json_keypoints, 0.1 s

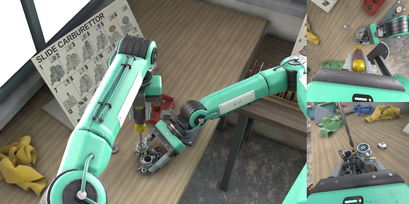R 560 -60 20, 28 84 -47, 95 -32 0, 75. L 560 -44 258, -4 6 -100, -78 -63 -1, 31. Base. Camera 139 433 1053, 40 -51 -76, -79 -61 -1
{"right": {"points": [526.6, -160.6, 76.2, 515.4, -44.8, 20.2, 605.4, -75.2, 20.0]}, "left": {"points": [564.8, -51.5, 377.9, 540.1, -60.2, 258.1, 579.7, -28.4, 258.3]}, "base": [0.0, 0.0, 0.000]}

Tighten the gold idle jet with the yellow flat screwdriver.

{"right": {"points": [526.5, -160.5, 76.2, 520.0, -46.3, 20.3, 600.7, -73.6, 20.0]}, "left": {"points": [565.9, -48.3, 377.1, 554.4, -52.9, 257.3, 563.9, -35.3, 257.4]}, "base": [-0.1, 0.2, 0.000]}
